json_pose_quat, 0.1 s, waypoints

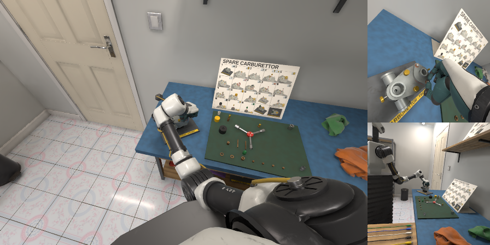R 543 -285 98, 3 -4 -100, 48 -88 5, 0, tips 16 35 106, 19 56 108, 7 43 70, -10 40 63, -21 40 56. Base. Head -26 49. Camera 68 -37 694, 58 -28 -76, -43 -90 0
{"arm": {"position": [0.543, -0.285, 0.098], "rotation": [0.022, 0.969, 0.247, 0.008], "gripper": 0.000, "thumb": [0.016, 0.035, 0.106], "index": [0.019, 0.056, 0.108], "middle": [0.007, 0.043, 0.070], "ring": [-0.010, 0.040, 0.063], "little": [-0.021, 0.040, 0.056]}, "base": [0.000, 0.000, 0.000], "head": [-0.448, 0.851]}

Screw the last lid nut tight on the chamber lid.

{"arm": {"position": [0.542, -0.284, 0.096], "rotation": [0.026, 0.991, 0.132, 0.002], "thumb": [0.018, 0.042, 0.103], "index": [0.020, 0.049, 0.105], "middle": [0.006, 0.043, 0.070], "ring": [-0.010, 0.041, 0.063]}, "head": [-0.446, 0.851]}
